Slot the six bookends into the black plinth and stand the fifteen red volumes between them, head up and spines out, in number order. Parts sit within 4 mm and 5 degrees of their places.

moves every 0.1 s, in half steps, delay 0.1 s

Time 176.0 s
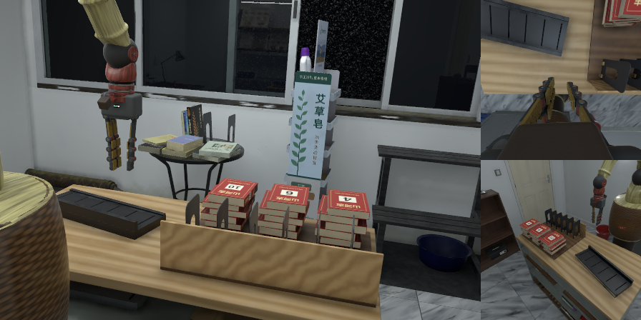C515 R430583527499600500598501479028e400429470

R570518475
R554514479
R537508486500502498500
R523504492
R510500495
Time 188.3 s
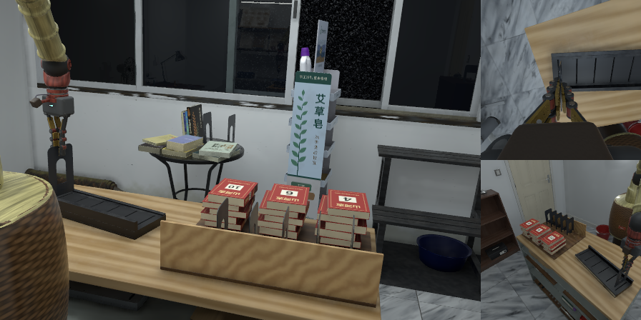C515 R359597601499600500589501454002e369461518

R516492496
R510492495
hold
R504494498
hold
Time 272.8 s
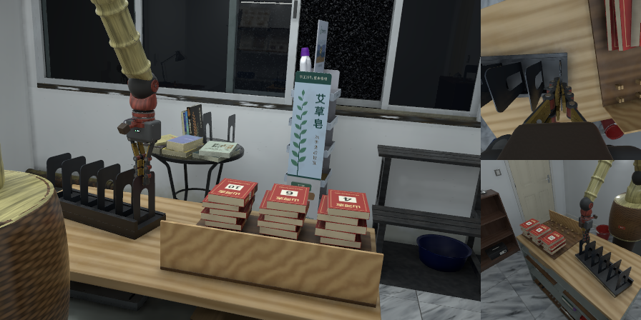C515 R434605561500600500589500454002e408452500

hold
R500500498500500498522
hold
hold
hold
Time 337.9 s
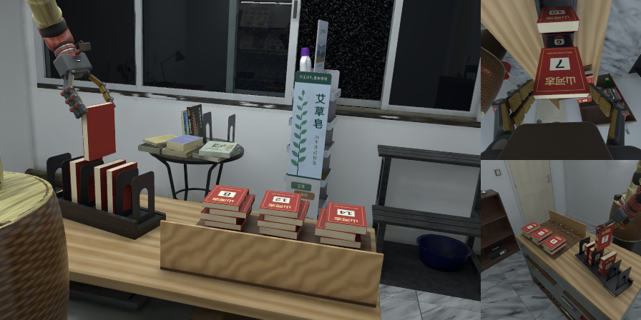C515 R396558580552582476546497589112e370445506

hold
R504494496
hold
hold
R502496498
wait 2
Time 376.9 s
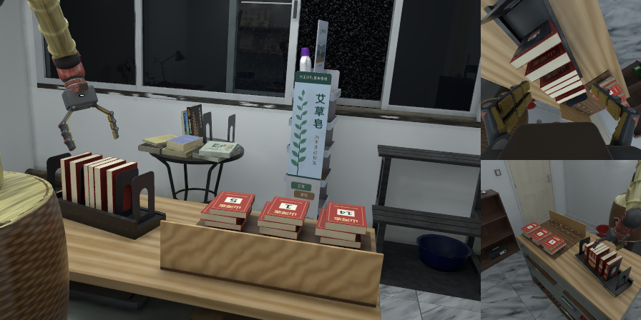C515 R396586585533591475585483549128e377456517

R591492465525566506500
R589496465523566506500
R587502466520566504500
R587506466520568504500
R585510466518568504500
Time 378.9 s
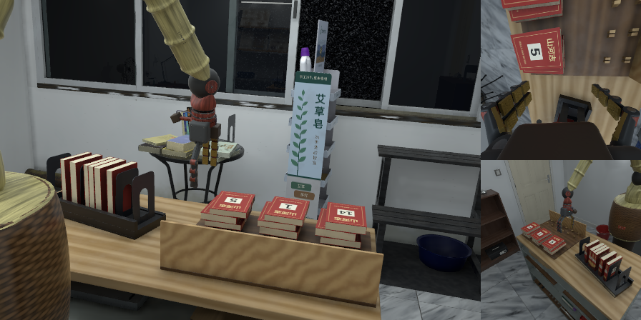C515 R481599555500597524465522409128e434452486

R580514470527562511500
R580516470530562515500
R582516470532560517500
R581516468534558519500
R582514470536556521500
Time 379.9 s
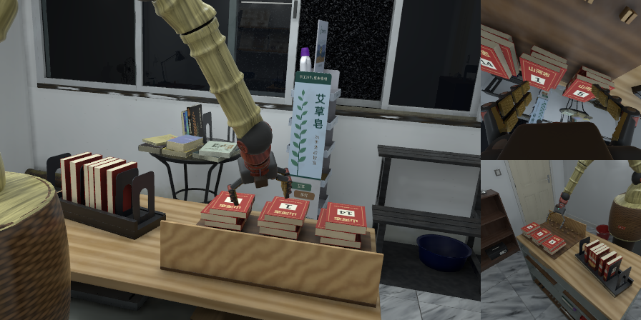C515 R523609540514573567402519500128e457475465

R558510478532532519500
R547506484528526515500
R529502489519518510500
R515500493513510507500
R506496497506504501500
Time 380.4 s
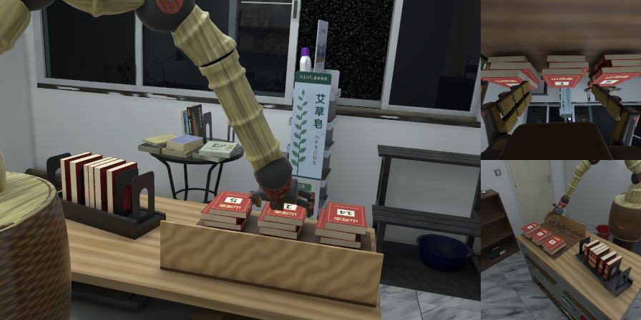C515 R536612536521559578403501525128e463485461

hold
hold
R498496498
hold
hold
Re517492510
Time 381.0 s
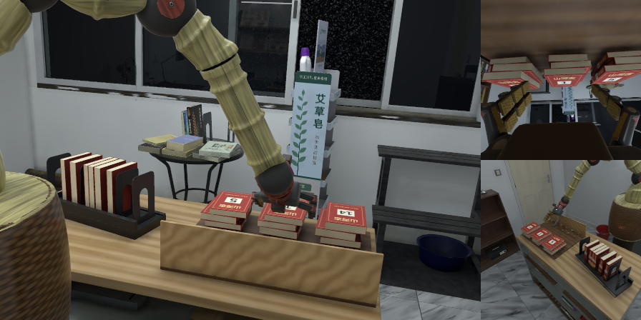C515 R536612536521558579404500526128e464486460

R494494501
hold
R494496499
R496496498
hold
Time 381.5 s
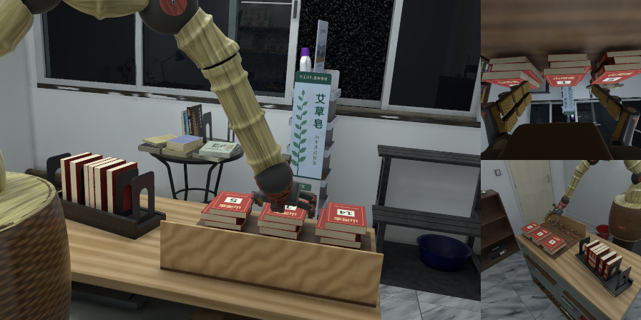C515 R536612536521557579404500526128e464485461

hold
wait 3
R496502502
R497510508
R496522518
R497530528500502500500
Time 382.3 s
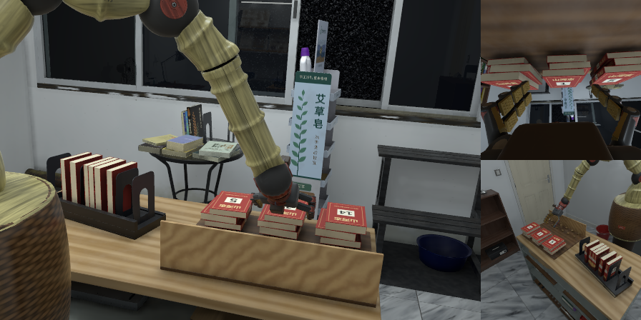C515 R536615538521558579403500526128e465487462

R497536536
R500536538
R503530534
R505520528
R502512518
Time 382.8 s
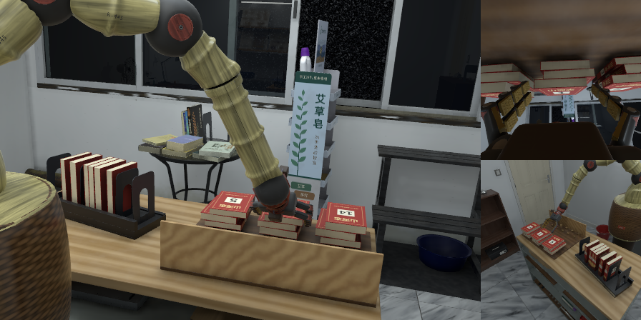C515 R537624547522558579404500527128e466496468

R499506510
Re513510511
R498496500
hold
R498496500
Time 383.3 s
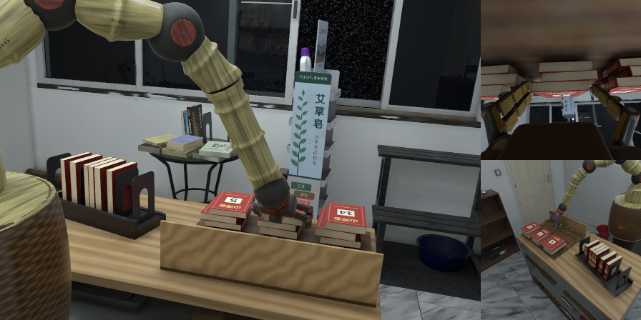C515 R537625548522558579404500527128e467497470

hold
R498496498500500500460
R498496498500500500460
R498496498500500500460
hold
R496494498
hold
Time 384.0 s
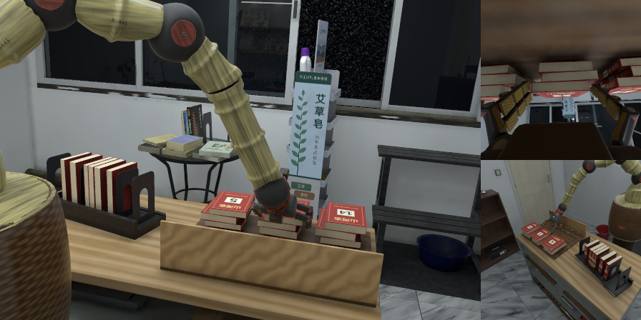C515 R537625548522558579404500527121e467497470

R496496498500500500460
R498496498500500500460
R498496498500500500490
R498496498500500500490
R498496498500500500490
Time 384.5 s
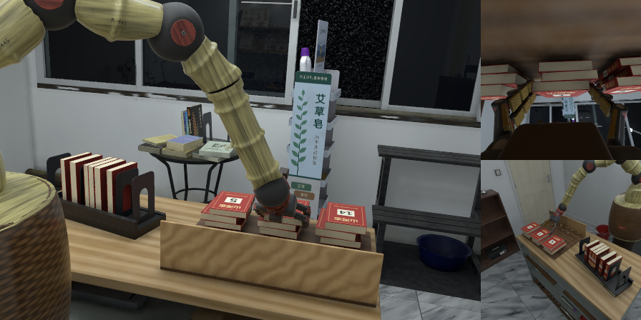C515 R537625548522558579404500527113e467497470

R498492498496500500500
R498484500492500503500
R498476502484500504500
R498468504478500506500
R499460508473500507500
R499452512471500509500
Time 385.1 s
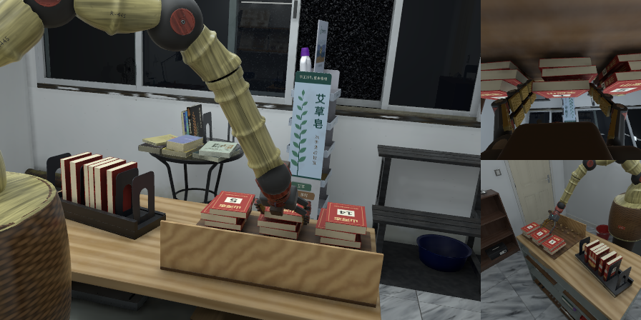C515 R537621549520567571404499527113e465488473

R500448516467498509500
R504448516465498509500
R504448520467500509500
R504452522467500509500
R504452526467500509500
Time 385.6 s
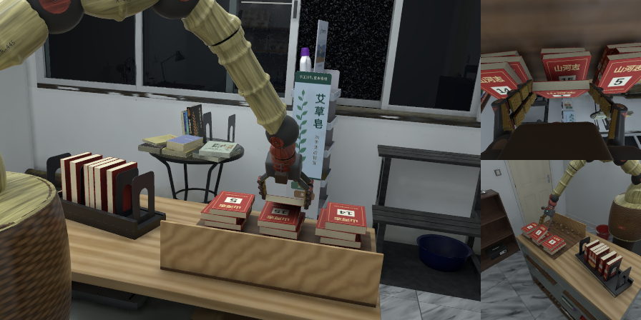C515 R538611553513585551404499527113e464476480

R507450527465498507500
R507446527465500507500
R503442528467500507500
R492440525470496505500
R478440518472492503500
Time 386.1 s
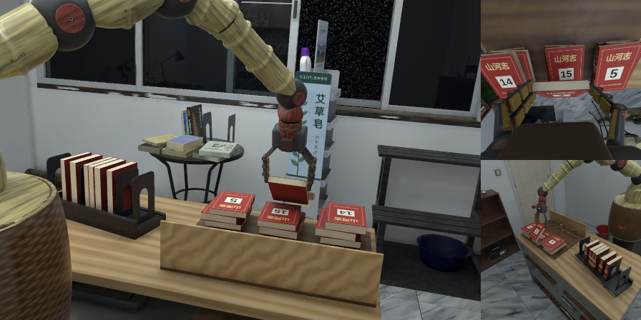C515 R540599560505598520404500526112e461478492

R459440514476486498500
R441442510478480496500
R420446506480474496500
R404452501482470496500
R395454498481468494500
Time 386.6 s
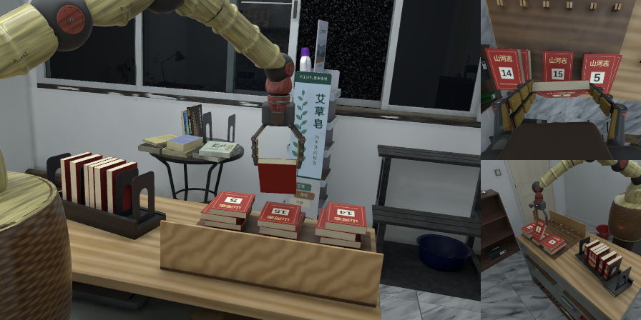C515 R527587564506600500401506510112e450469498

R391456498481466492500
R391456498479464492500
R391456498479464494500
R393456498479464494500
R393454498481466494500
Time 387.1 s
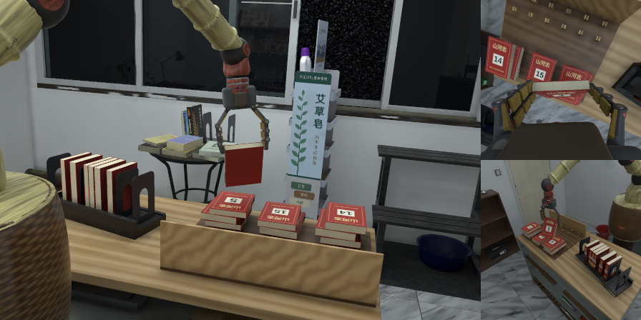C515 R501577564515598487403512479112e431453500

R391452498481466494500
R391452498481464494500
R391452498481464494500
R391452498481464494500
R391456498479466492500
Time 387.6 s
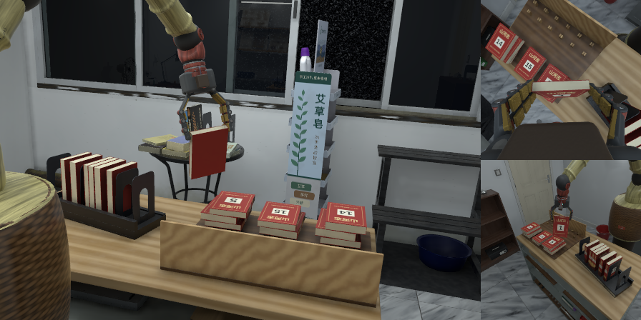C515 R475566564527594479415513449112e413442499

R391460498479466492500
R389464498479466492500
R391466498481464494500
R393474498481466494500
R399480498481468494500
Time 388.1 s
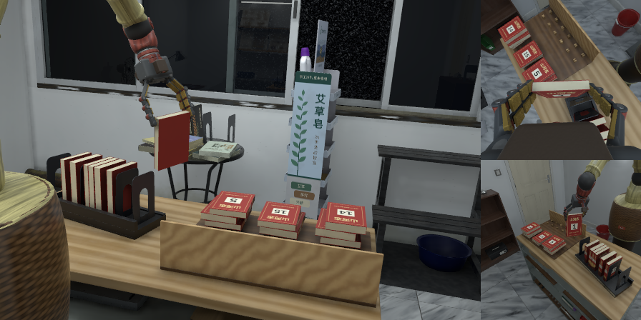C515 R448558564542587474436508424112e395436498

R413490498484474496500
R430496499488478497500
R450500499492484499500
R466500497494490499500
R484502496496494498500
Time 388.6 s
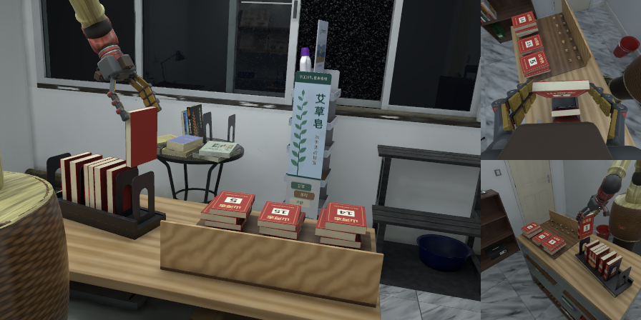C515 R430557565551582474453501412112e385435498

R496504496
hold
hold
hold
hold
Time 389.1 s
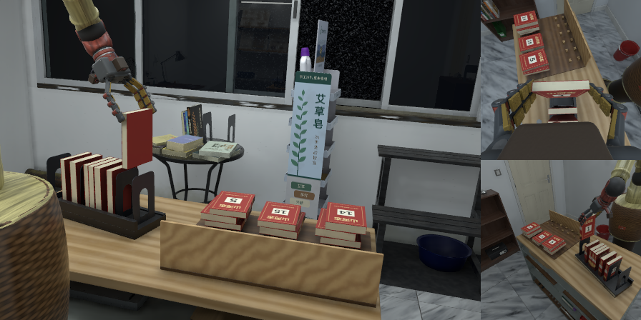C515 R428558565552582474454500411112e385436499

R500496496
hold
R504498496
hold
R504496496
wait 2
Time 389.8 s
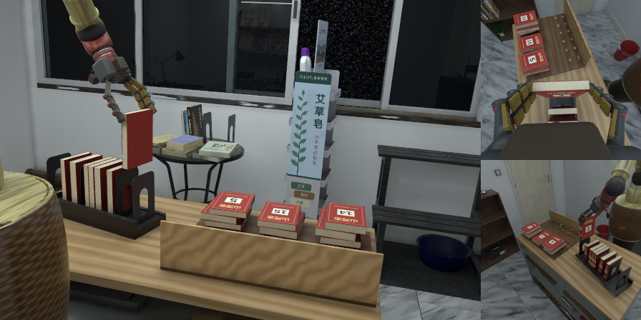C515 R428558565551582474454500411112e385436499

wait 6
R504496498
hold
hold
hold
R500500496
R500506496
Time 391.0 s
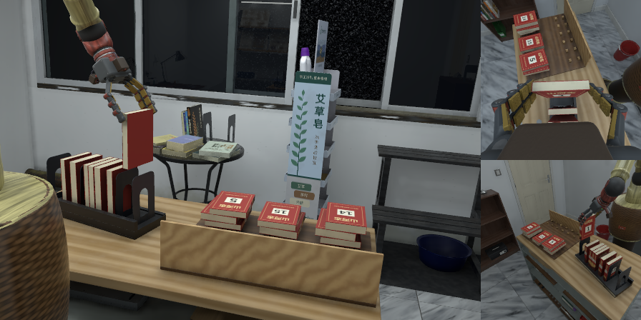C515 R429558565551582474454500411112e385436499

R500520498
R500534498
R500552498
R500566498
R504578496
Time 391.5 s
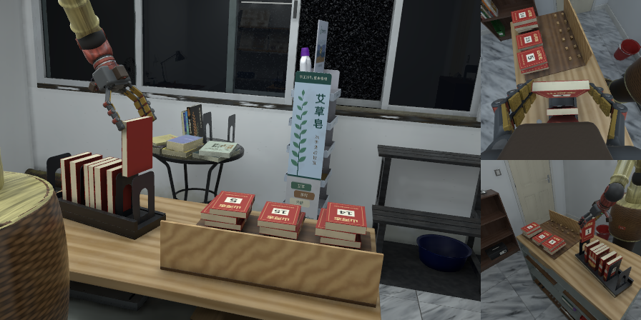C515 R428567565551582473454500411112e385441505

R508582495
R509584493
R509584493502500500500
R509576493
R507566493
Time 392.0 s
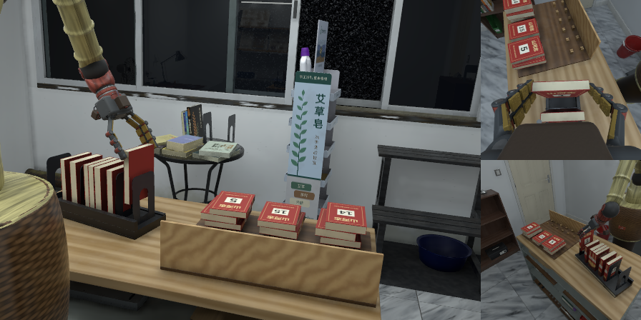C515 R430589564552581473454500411112e387452514

R506550495
R504538496
R502526496
R502518496
R502508498
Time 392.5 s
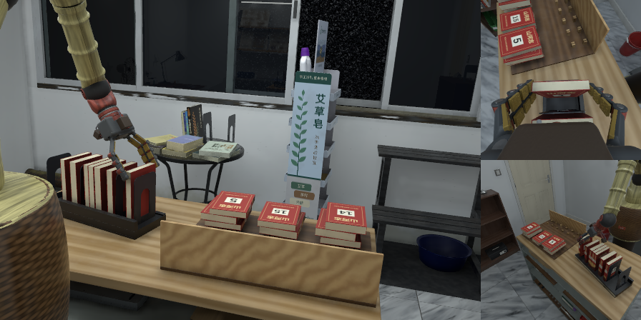C515 R431601563552581474454500411112e388459519

R502502498
Re500506520
Re500504520
Re500506518
Re502506516
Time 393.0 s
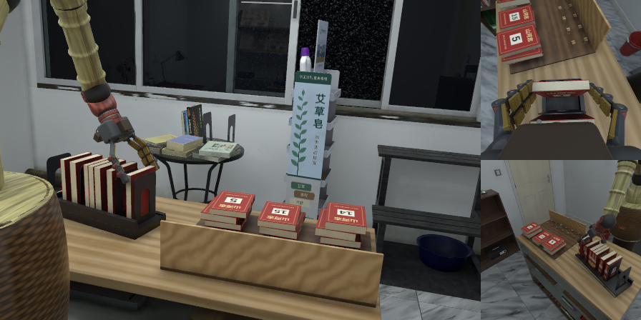C515 R431602563552581473454500411113e388459519

Re500506516
Re500506516
Re500506516
R502496498500500500511
hold
R502494498
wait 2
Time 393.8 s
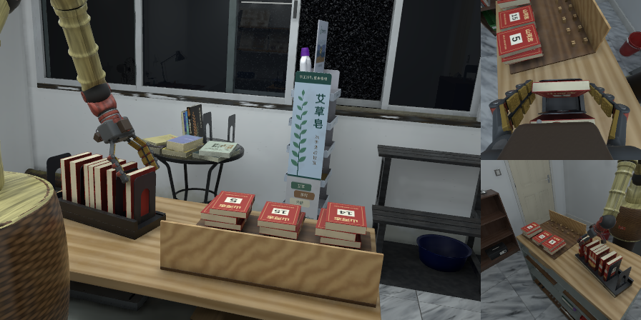C515 R431602563552581473454500411122e388459519

hold
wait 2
R502494496
R502490496
R502482496
R502474498
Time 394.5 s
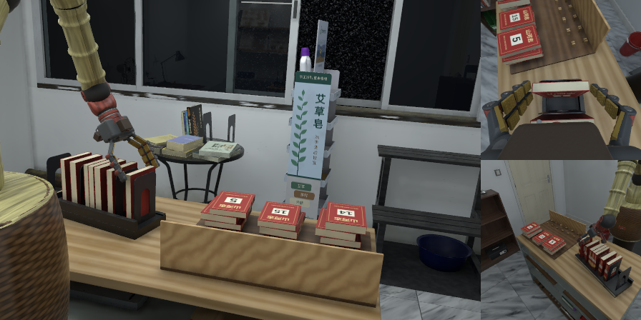C515 R431601563552581473454500411124e388458519

R504464498502502500500
R508460495502502502500
R513460493503506506500
R521466490505510512500
R531476489507514515500
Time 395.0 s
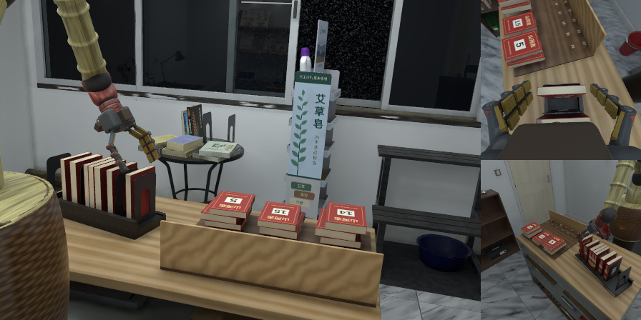C515 R432593563549583474452500412124e390452514

R541488486512518519500
R547502484514524523500
R551510483516526525500
R555518483516528525500
R555520483518530522500
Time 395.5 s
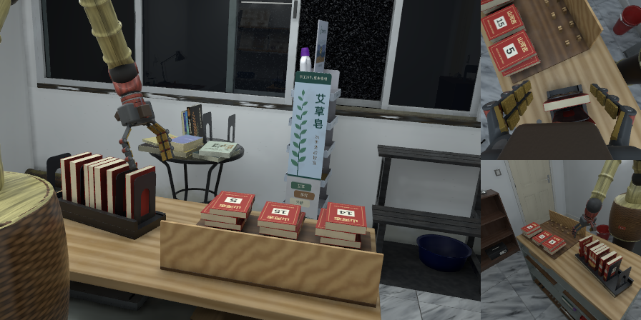C515 R441592560531592475439500421124e400449509

R555518483520530520500
R555516483522530520500
R552516481524530518500
R550518481526530516500
R551516483527530511500
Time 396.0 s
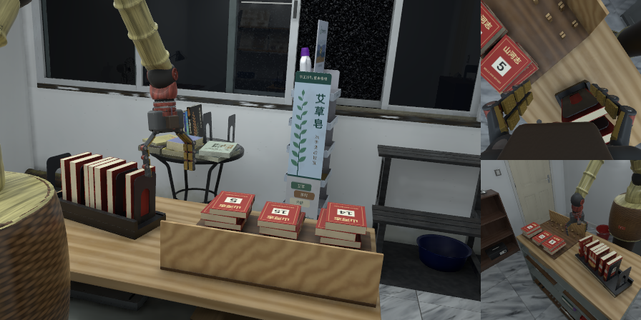C515 R456598556507599489419499441124e419449501

R549516485527530509500
R547516485529530509500
R545516486531528509500
R545514486531528507500
R543514486533526505500
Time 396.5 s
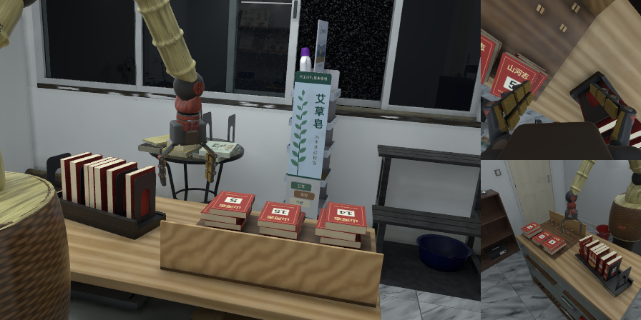C515 R469603553498599513407502464124e431450493

R543512486532526503500
R541512486534526503500
R541512486534524503500
R539512486536522503500
R539510488536522503500
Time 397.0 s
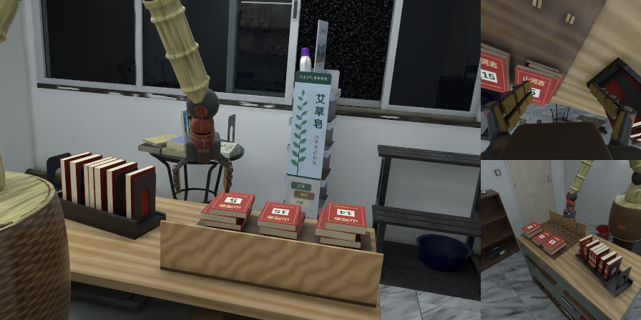C515 R480608550500592540401505487124e438455482

R537510490538522500500
R537510490538520500500
R535510491538520500500
R535508491538518502500
R533508493536518501500
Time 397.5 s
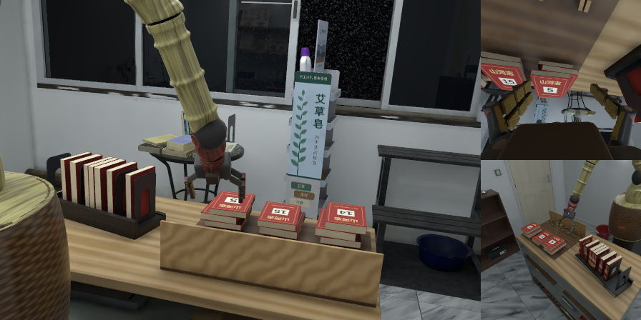C515 R490611547508575565400504507124e441469471

R529506491532514501500
R522504494526512500500
R514500495520508500500
R508498497514506499500
R502498498508504499500
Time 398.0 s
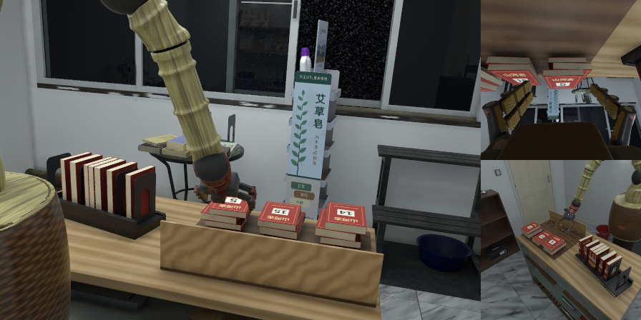C515 R496613545514559579402500518124e444478467

hold
hold
hold
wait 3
R494494501
R492494501
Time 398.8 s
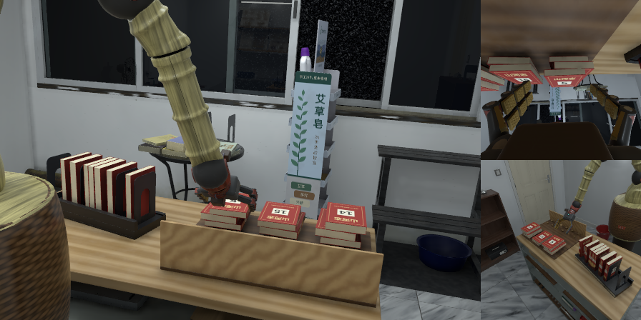C515 R497613546516557580402500519124e444479467

hold
hold
hold
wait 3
R496502502500500500505
R497510506
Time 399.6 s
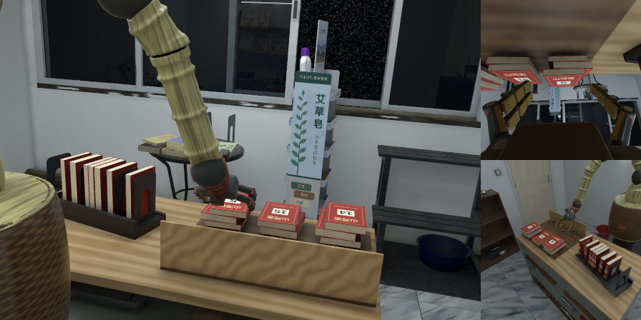C515 R496613546516557580402500519124e444479467

R495524515
R494532521
R494536527
R497534530
R499528530
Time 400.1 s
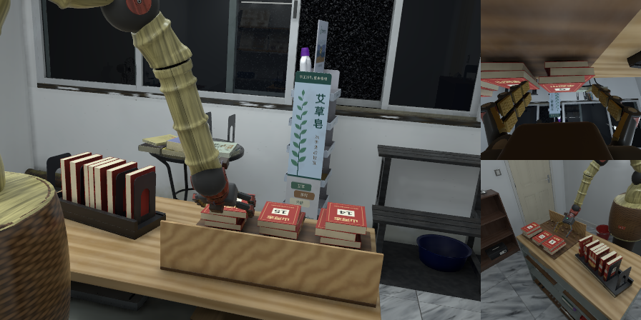C515 R496622552515558580402500519129e446487472

R500520526
R502510516
R501504510
hold
hold
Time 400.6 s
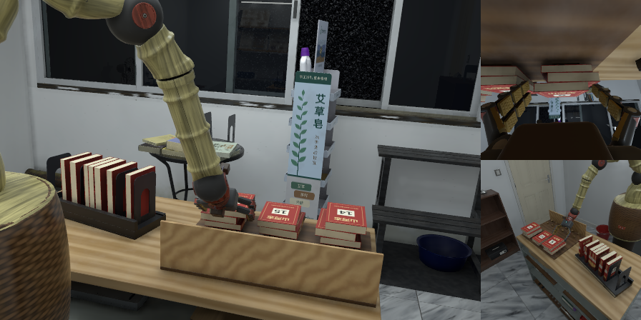C515 R496626556515558580402500519129e446491475

hold
R496496498500498500460
R496496498500498500460
R498496498500500500460
hold
hold
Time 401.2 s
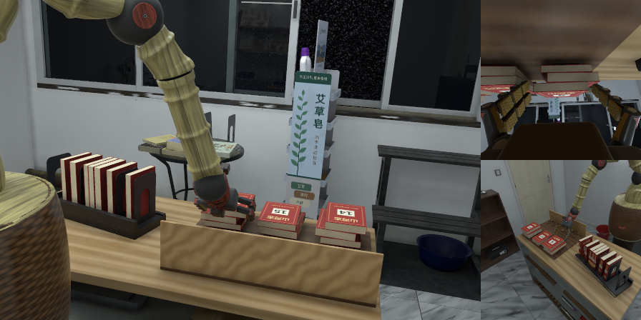C515 R496626556515558580402500519128e447491475

R498496498500500500460
R498496498500500500460
R498496498500500500460
R498496498500500500490
R498496498500500500490
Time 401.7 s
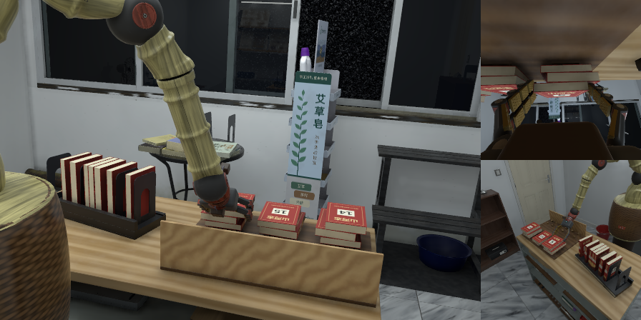C515 R496626556515558580402500519113e447491475

R498494498500500500490
R498492500496500500500
R498484500492500501500
R498474502484500504500
R499464506478500504500
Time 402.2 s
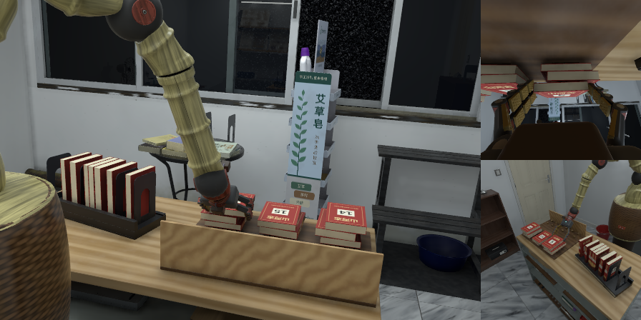C515 R496624556515561578402500519113e446489475

R499456510472500505500
R499450512466500505500
R500444516463498508500
R502446518465498507500
R504454518468500505500
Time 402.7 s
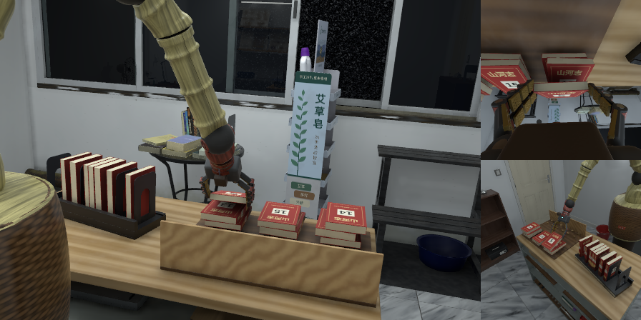C515 R497613560510582556402499518113e444468484

R504460518474500504500
R500462518476500504500
R500462518476500504500
R500462520476500504500
R502460522474500504500
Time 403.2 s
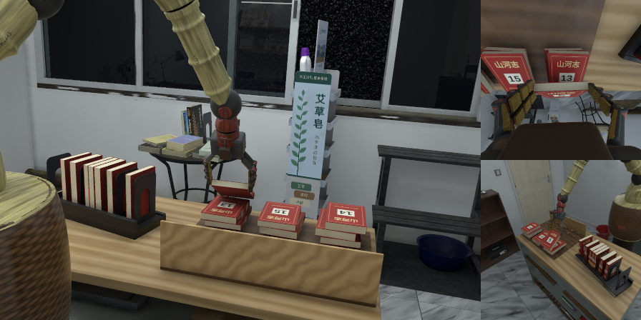C515 R497605565506593535402499519113e443458493

R502450526472498505500
R501440528470496503500
R492432525470492503500
R482426520474488500500
R471420515478482500500
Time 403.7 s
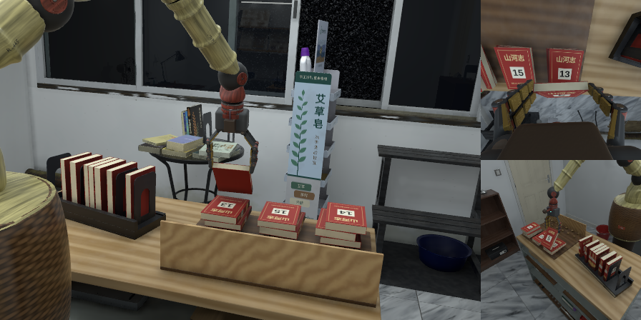C515 R497591571502599511401500514112e439458499

R459418508480476500500
R448418505482470498500
R440420502484464498500
R432424502484462498500
R426430501484460500500
